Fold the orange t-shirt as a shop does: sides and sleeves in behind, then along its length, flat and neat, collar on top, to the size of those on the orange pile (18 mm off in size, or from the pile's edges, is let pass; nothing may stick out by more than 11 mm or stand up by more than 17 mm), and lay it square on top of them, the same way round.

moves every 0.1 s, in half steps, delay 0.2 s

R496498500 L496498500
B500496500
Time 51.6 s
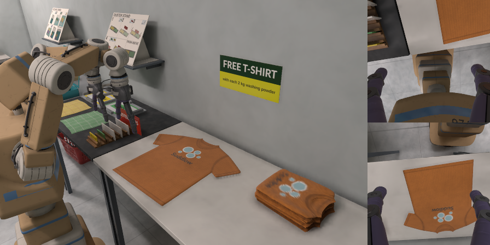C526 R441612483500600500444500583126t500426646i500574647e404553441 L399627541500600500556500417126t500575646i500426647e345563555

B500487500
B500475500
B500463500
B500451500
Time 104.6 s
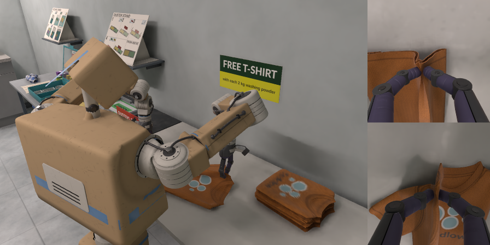C526 R535677489497600495445494417000t500501643i500518644e544585443 L445678549497600495555506583001t500499644i500482644e398584541

hold
hold
L496498498
hold
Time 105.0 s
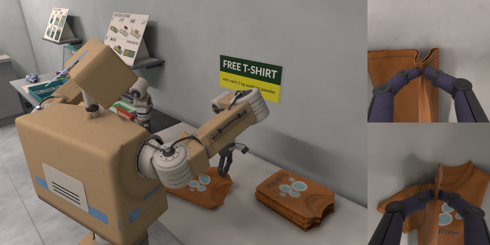C526 R534675487496600494445492417000t500501643i500518644e544584442 L444676547497600494555507583001t500499644i500482644e398582541

hold
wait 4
R493490492498500501500 L496492493498502501500
R489482485 L491486489
R486478480498502504500 L488482484498502504500
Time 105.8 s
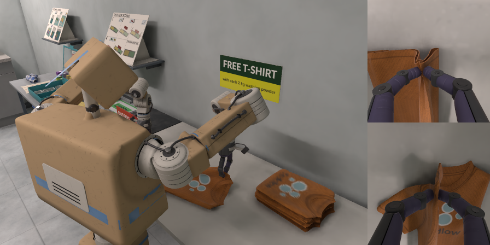C526 R534675487496600493445492417000t500501643i500518644e544584442 L444676547496600494555507583001t500499644i500482644e397582541

R484476477 L486480480
R483474475497502502500 L488476479497500502500
R482470473495502503500e494476494 L485476479495500503500
R481470472493502504500e492468491 L482476478493502504500
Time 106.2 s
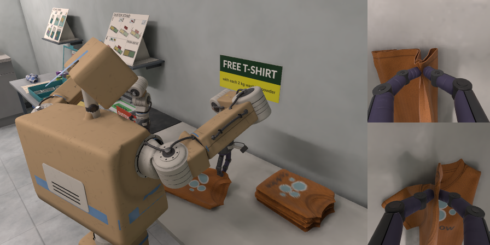C526 R531671484494599492445490417000t500501643i500518644e545581440 L442673544495600493556509582001t500499644i500482644e396580541

R480468470495502503500 L483474475495502503500
R479466468495502503500 L482472473495502503500
R479464468495502503500 L482472473495502503500
R478466466493502504500e495474487 L482472473495502503500
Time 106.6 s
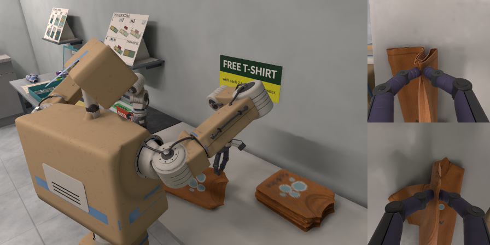C526 R528666478492599489444486419000t500501643i500518644e545576436 L439669540493599489557513581001t500499644i500482644e394577541

R476466467494500506500e492468486 L482474473494502506500e498478492
R477466469494500506500e494472485 L482474473494502506500e498476489
R479466468493502504500 L482472473495502503500
R479466468495502503500 L482474473495502503500
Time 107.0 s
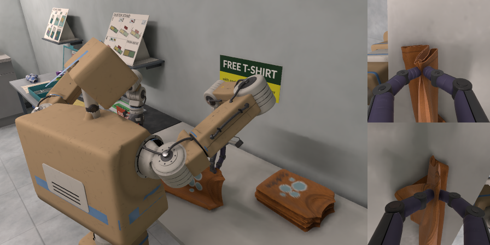C526 R523659472489598486443482420000t500501643i500518644e545570432 L436663535490598486557517580001t500499644i500482644e391574540

R477466469495502503500 L482474473493502504500
R478468471495502503500e495480487 L485476474
R480472474496502505500e489474485 L484478477496502505500
R483474475496502505500 L486480480496502505500
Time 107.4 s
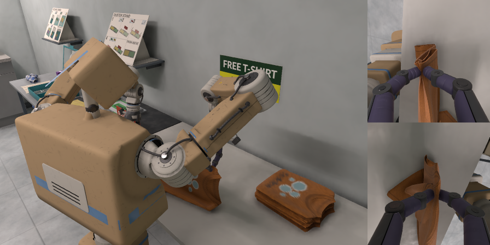C526 R519652465487598482443478421000t500501643i500518644e545566428 L432658529487598482558522579001t500499644i500482645e389570539

R484476477495500503500 L488482479e499484491
R486478480495500503500 L489482481497500502500e498480489
R488482484 L489486485e498484489
R491488489 L493490492497500502500
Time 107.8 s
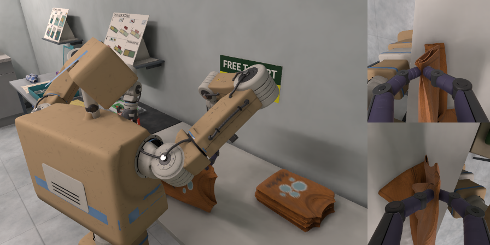C526 R515647461484597480442474422000t500501643i500518644e543562424 L430654525485597480558525577001t500499644i500482645e388567538

R495494496498500501500
hold
R499498498
L498498497
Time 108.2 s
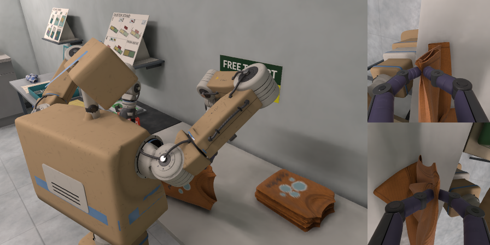C526 R514645458483596478443473423000t500501643i500518644e543561423 L428652523484596478558527577001t500499644i500482645e387565536

L498498497
hold
hold
hold
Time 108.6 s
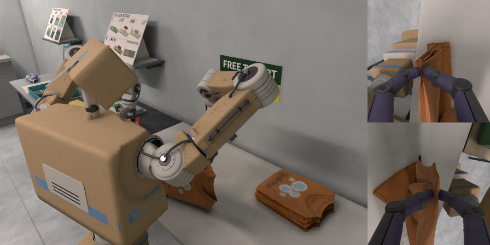C526 R514645458483596478443472423000t500501643i500518644e543561423 L428652523484596478558527577001t500499644i500482645e387565536

hold
hold
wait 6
R492502491500502500500 L496500493500502500500
R488508484 L494502490500504500500
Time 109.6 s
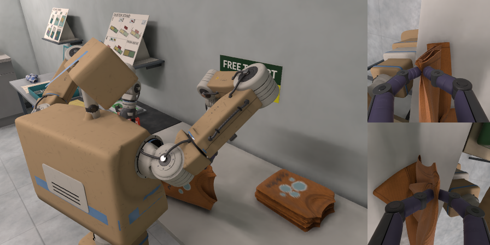C526 R514645458483596478443472423000t500501643i500518644e543561423 L428652523484596478558527577001t500499644i500482645e387565536

R487510482498502501500 L492504491
R491508484498502501500 L493504492498502501500
R493508488498502501500 L494504494
R493510492 L497504495498502501500
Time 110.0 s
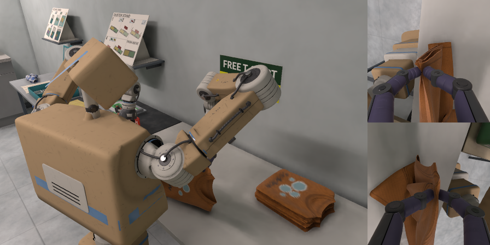C526 R512646456483596478442472424000t500501643i500518644e544562422 L428653522483596479559527576001t500499644i500482645e387565537

R495510496 L498504497
R499508498 L499502498
R504504507 L501502502500498500500
R509504516500498500500 L503504505500496500500
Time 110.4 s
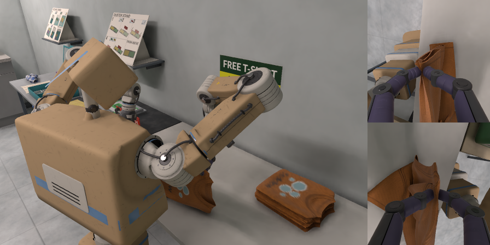C526 R512649455482596477441471424000t500501643i500518644e546564422 L427655521482596478560529575001t500499644i500482645e388566537

R515504526500496500500 L504504511500494500500
R518504531500494500500 L506502515500494500500
R519504533500494500500 L509502516500494500500
R521506532502494499500 L509506516
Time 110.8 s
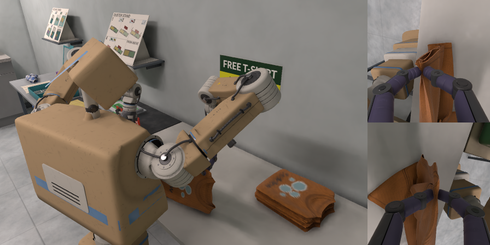C526 R514650458482596477442470424000t500501643i500518644e545565425 L428656523483596477558529576001t500499644i500482645e388567538

R520512530502496499500 L510508517502496499500
R519516528502496499500 L511512519
R518520527 L511516519500498500500
R518524527 L512520521500498500500
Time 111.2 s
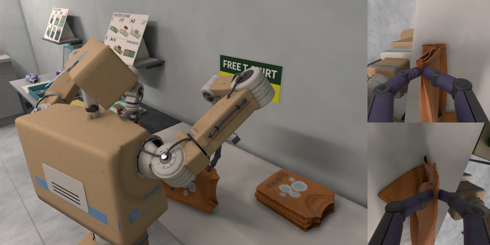C526 R518652465483595476446470422000t500501643i500518644e542566431 L431657526483596476555529578001t500499644i500482645e390568538

R517526525500498500500 L514520520
R516526523 L514520520
R516526523 L511520519502498499500
R515526521 L510520517
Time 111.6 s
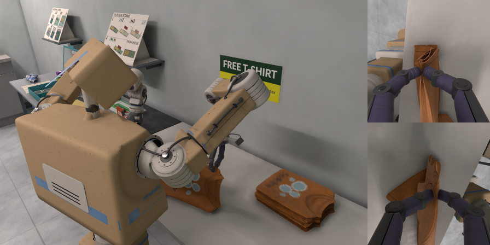C526 R522658471483595475447470421000t500501643i500518644e541569436 L434661531483596476554529579001t500499644i500482645e394572538

R512524521 L510518517
R511522519503498498500 L510518517
R511522519 L509518516502500499500
R510522517 L509518516503498498500
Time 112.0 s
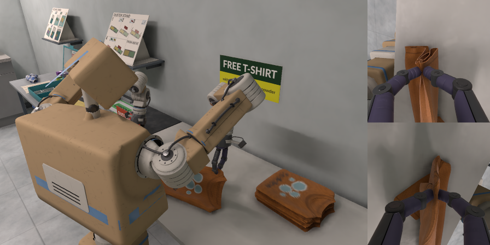C526 R526663476483595475447470420000t500501643i500518644e539573442 L436666535484596476553529580001t500499644i500482645e398575538

R511522515502500496500 L508518514
R509520511 L505514513
R504512507 L502508508
L501502502502500499500
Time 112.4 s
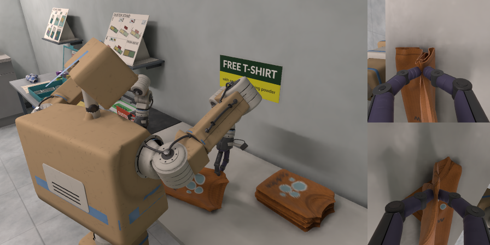C526 R528669480484596476448471420000t500501643i500518644e538577445 L439670539485596477553528580001t500499644i500482645e401578538

hold
hold
hold
hold
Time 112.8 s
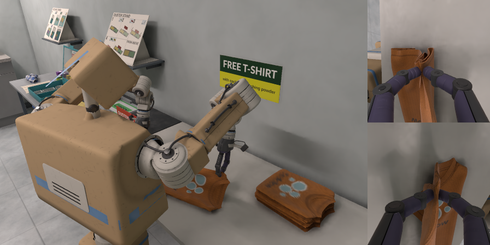C526 R529671481485596477448472419000t500501643i500518644e538578446 L439672540485596478553527580001t500499644i500482645e402579538

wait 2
R501502502 L497502499
R503506505 L498506501
R504510507500498500500 L501510502502498499500
R504512507502498499500 L502510503
R504512507502498499500 L503512505
